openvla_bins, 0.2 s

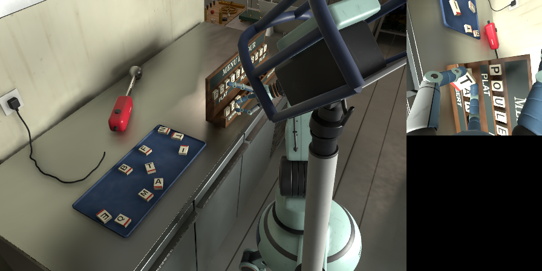R 143 -134 1422, -88 30 36, -22 -95 24, 92, tips 0 -25 146, 98 57 126, -21 13 147. Base. Camera 971, -1 -75 -66

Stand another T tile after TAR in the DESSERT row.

154 100 154 127 138 175 139 128 128 128 128 128 128 128 128 128 128 128 128
